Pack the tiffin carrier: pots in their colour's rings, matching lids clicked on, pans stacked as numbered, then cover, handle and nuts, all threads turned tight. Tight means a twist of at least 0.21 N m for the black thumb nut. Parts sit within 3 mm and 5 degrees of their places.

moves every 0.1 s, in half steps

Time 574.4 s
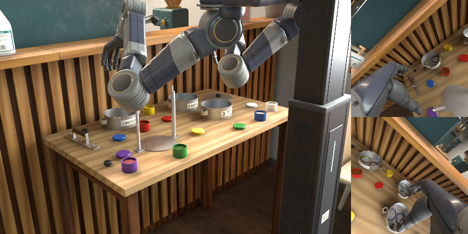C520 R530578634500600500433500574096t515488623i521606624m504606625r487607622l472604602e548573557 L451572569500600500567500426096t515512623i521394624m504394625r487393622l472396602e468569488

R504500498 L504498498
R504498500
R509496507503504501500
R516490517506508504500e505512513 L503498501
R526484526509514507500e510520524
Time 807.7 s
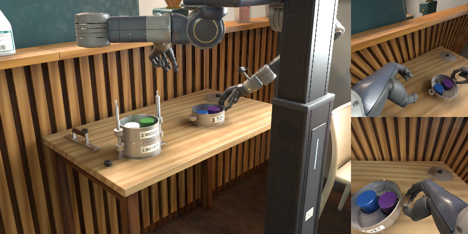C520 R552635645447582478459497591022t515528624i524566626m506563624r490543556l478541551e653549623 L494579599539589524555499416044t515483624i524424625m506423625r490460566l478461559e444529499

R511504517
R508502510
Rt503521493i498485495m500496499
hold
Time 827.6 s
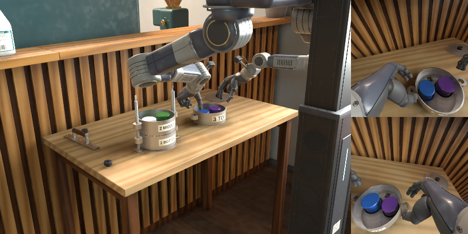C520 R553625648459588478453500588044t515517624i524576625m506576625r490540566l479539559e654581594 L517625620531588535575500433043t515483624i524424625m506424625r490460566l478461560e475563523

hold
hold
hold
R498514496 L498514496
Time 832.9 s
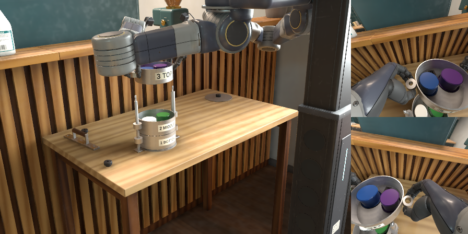C520 R495577602460588474446500584023t515528624i524566625m506565624r490543556l478542551e596557628 L461577572529588537579500439022t515472624i524434625m506434625r490457556l478459551e465538457

R508508425e468502491 L508506423500498500500e539502430
R507514437500498500500 L508514434e537506442
R507528458500498500500 L506528457
R504540479 L504540477
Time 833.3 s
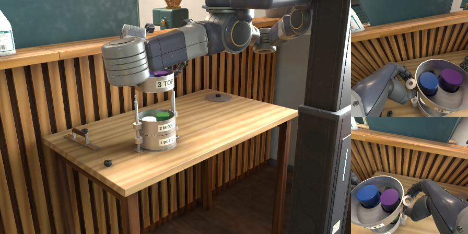C520 R496582588460588475446500584023t515528624i524566625m506565625r490543556l478542551e590559626 L462582557528588538579500439022t515472624i524434625m506434625r490457556l478459551e473540444

R503548492 L503546490
R503550497e512522493 L503548497
R504542498 L504542498
R504534500 L504534498
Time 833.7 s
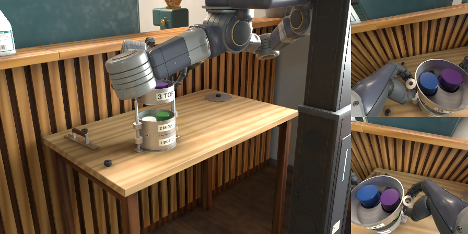C520 R496592587460588474446500584023t515528624i524566625m506565625r490543556l478542551e592564624 L462592557529588537579500439022t515472624i524434625m506434625r490457556l478458551e476547442

R504524500 L504526498
R504518500 L504518498e501508502
R504514500 L502514499e499504503
R504512498 L502512499e501508502
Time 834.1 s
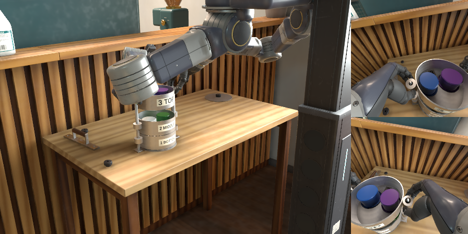C520 R496597587460588474446500584023t515528624i524566625m506565625r490543556l478542551e594567623 L463598557529588537579500439022t515472624i524434625m506434625r490457556l478458551e476550442

R504506500 Le501506502
R504500500
hold
hold
R503516501 L502516499
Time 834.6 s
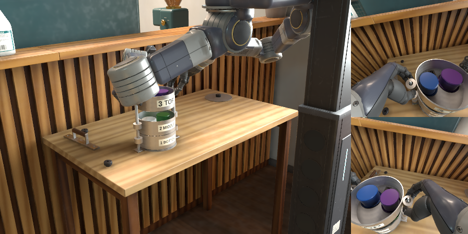C520 R496598587460588474446500584023t515528624i524566625m506565625r490543556l478542551e594567623 L463598557529588537579500439022t515472624i524434625m506434625r490457556l478459551e477550442

R503532501 L502532499
R504534500e509512494 L502534499
R504528500e507508497 L503528501
R504522500t500522493e505508496 L504522498
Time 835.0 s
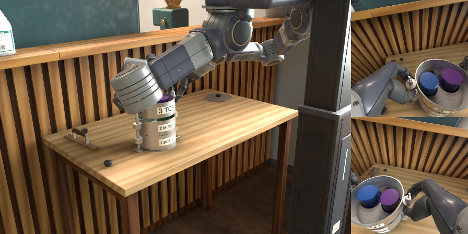C520 R496605587460588474446500584023t515528624i524566625m506565625r490543556l478542551e596570621 L462606557529588537579500439022t515472624i524434625m506434625r490457556l478459551e478555443

R504516498e505508496 L504514498t504477493i498514496m500511496r499499500
R504508498e501504497 L502506499
hold
hold
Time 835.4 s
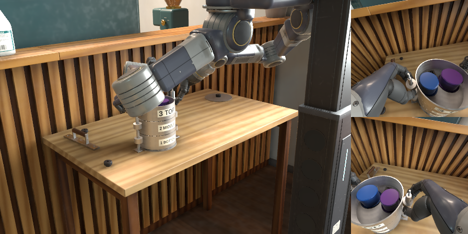C520 R496607587460588474446500584023t515528624i524566625m506565625r490543556l478542551e597571621 L463607557528588538579500439022t515472624i524434625m506435625r490457556l478458551e479556443

Rt501523492i498486496
R503498501 L502498499t504478493i498512496m500509496
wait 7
Rt501522493i498487496 Lt503479493
Rt500511497i499494498m500496498 Lt501490498i499506499m500504499
Rt500499500i500501500m500501500 Lt500501500i500499500m500499500
Rt500498500i500502500m500502500 Lt500502500i500498500m500498500
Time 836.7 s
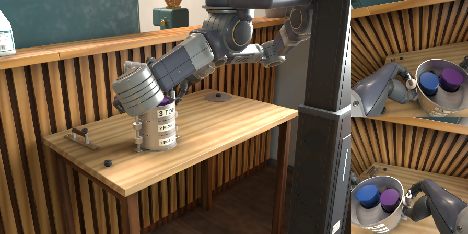C520 R496607587460588474446500584025t515527624i524567625m506566624r490543556l478542551e596571621 L462607557529588537579500439024t515473624i524434626m506434625r490457556l478458551e478556443

Rt500498500i500503500m500503500 Lt500502500i500497500m500497500
Rt500497500i500504500m500504500 Lt500503500i500497500m500497500
Rt500492500i500508500m500508500r500499502l500499502 Lt500509500i500492500m500492500r500502502l500501502
Rr500499504l501498503 Lt500508500r500501503l500501503
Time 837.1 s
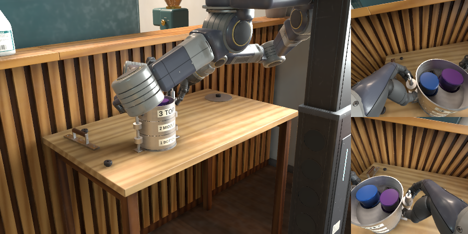C520 R496607587460588474446500584038t515521624i524574626m506573625r490542557l478541552e597571621 L462607557528588537580500439037t515480624i524427626m506428625r490458557l478459552e479556443

Rm500505501r500497505l501498506 Lt500505500r500502507l501503504
Rr500499506 Lm500498501r500500505l501501505
Rl500500503 Lr500500502
R508492503r500501503l500500502 L498492494r500500502l500500503
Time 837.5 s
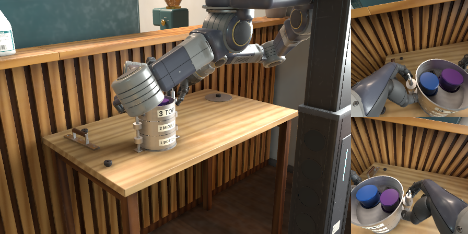C520 R496607587460588474446500584044t515517624i524576625m506576625r490540563l479540557e597571621 L462607557529588538580500439044t515483624i524424625m506424625r490458563l478461557e479556443

R518484512r500500502l500500502 L488484486r500500502
R529474523r500500502 L478472479l500500502
R537466532 L470462473r500500502
R546472548501498497500e553474519 L459450480491504510500l501500501
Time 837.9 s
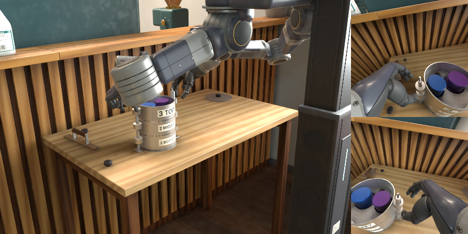C520 R502601593460588474445500584044t515517624i524576625m506576626r490540566l478540559e603569623 L456601552528589537579500439044t515483624i524424625m506424626r490459565l478461559e479550440

R552490565504498494500e567468520 L450440494479512522500r500501501
R557508582507496491500e580468515 L445432509467516531500
R561520596509496490500e585468508 L441428520460518536500
R566524603509496490500e584464505 L450436520463518532500
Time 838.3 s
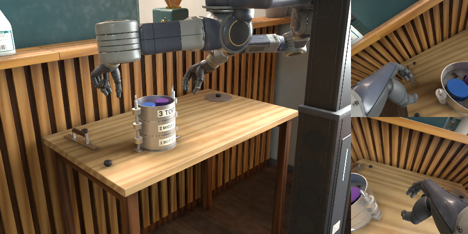C520 R515604613467592478443499582044t515517624i524576625m506576626r490540566l478540559e620562627 L442586553509599510571501429044t515483624i524424625m506424626r490459566l479461560e469530449

R567524602508494488500e578462501 L465454514473514524500
R567524600508494488500e564460498 L483474505484508515500
R566524598509496490500e557458496 L494488500
R566524598509496490500e546458496
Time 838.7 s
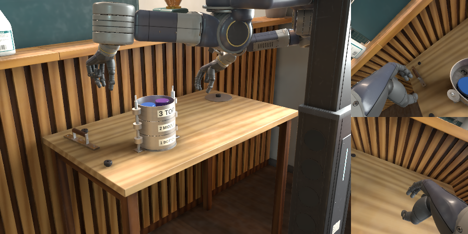C520 R529610635475595483440499580044t515517624i524576625m506576626r490540566l478540559e636554626 L438582554500600500567500426044t515483624i524424625m506424626r490459566l479461560e466521456

R565524601510496487500e536458498 L501500497
R565526601510496487500e523462499
R565526601508496488500e515468500
R565524601509494490500e510468503
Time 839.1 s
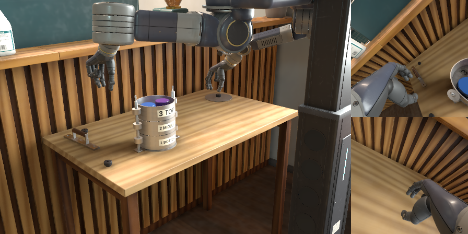C520 R544616658485598488437499578044t515517624i524576625m506576626r490540566l478540559e642545626 L438582554500600500567500426044t515483624i524424625m506424626r490459566l479461560e466522456

R565524601511494489500
R564522599510496487500
R564524599508496488500
R563524597509494490500e488514503
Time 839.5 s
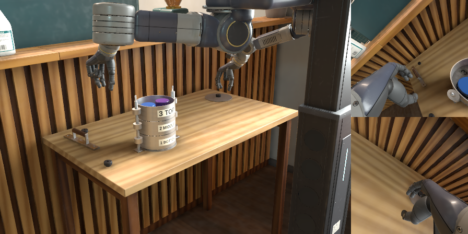C520 R556621678493600494435500576044t515517624i524576625m506576626r490540566l478540559e642543626 L438582554500600500567500426044t515483624i524424625m506424626r490459566l479461560e466522456

R562524594511494489500e481522506
R551520577509496490500
R536514550506498493500
R519506527
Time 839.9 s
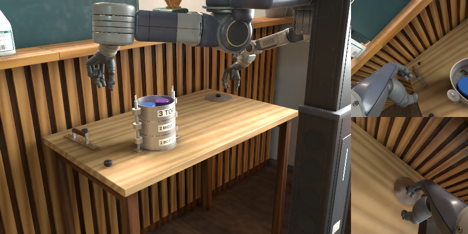C520 R568625696499600499433500574044t515517624i524576625m506576626r490540566l478540559e639548626 L439582554500600500567500426044t515483624i524424625m506424626r490459566l479461560e466522456

R508500510
hold
hold
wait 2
R502498499
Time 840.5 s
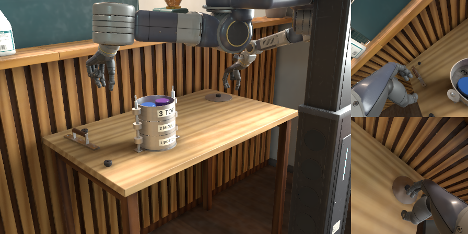C520 R568625697499600500433500574044t515517624i524576625m506576626r490540566l478540559e639548626 L438582554500600500567500426044t515483624i524424625m506424626r490459566l479461560e466522456

L502500499
R500498500
hold
hold
R501498497
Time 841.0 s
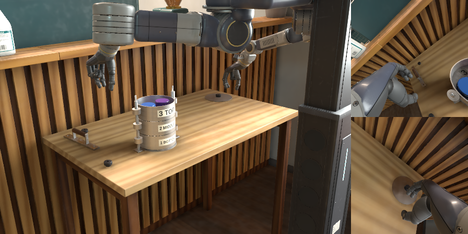C520 R568625698499600500433500574044t515517624i524576625m506576626r490540566l478540559e639549627 L439582554500600500567500426044t515483624i524424625m506424626r490459566l479461560e466522456

B504500500
B514499501
B527498501
B537497501
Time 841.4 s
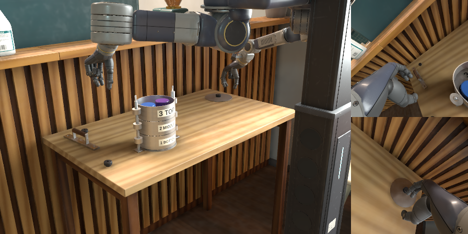C520 R565624701499600500433499574044t515517624i524576625m506576626r490540566l478540559e635549631 L436581557500600501567501426044t515483624i524424625m506424626r490459566l479461560e462522461

B541497501
B538498502
B530498501
B517499501
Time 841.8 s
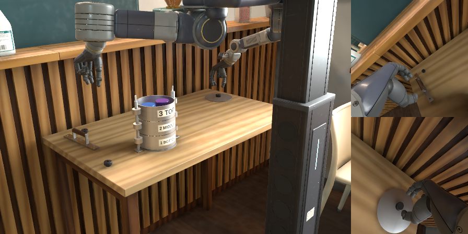C520 R553627715500600499432501573044t515517624i524576625m506576626r490540566l478540559e624549644 L424583571501600500567499426044t515483624i524424625m506424626r490459566l479461560e452522473

hold
hold
hold
hold
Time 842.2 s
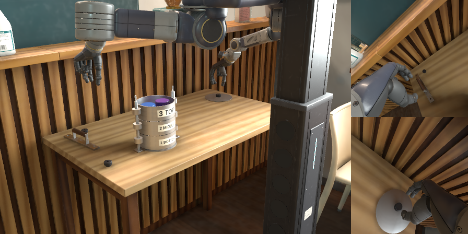C520 R553625715499600500432499573044t515517624i524576625m506576626r490540566l478540559e624548645 L424581571500600500568500426044t515483624i524424625m506424626r490459566l479461560e452522473

hold
hold
hold
hold
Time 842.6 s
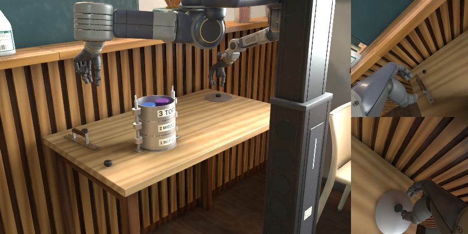C520 R552626716499600499432500573044t515517624i524576625m506576626r490540566l478540559e623549645 L423582572501600500567500426044t515483624i524424625m506424626r490459566l479461560e451522473

hold
hold
R503518497
R504538494
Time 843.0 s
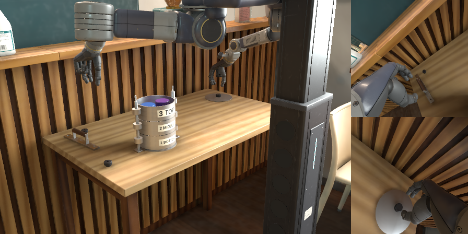C520 R553627715499600500432500573044t515517624i524576625m506576626r490540566l478540559e623550645 L424582571500600500568500426044t515483624i524424625m506424626r490459566l479461560e451522473

R506552493
R506558493502500499500
R505548496
R503530497
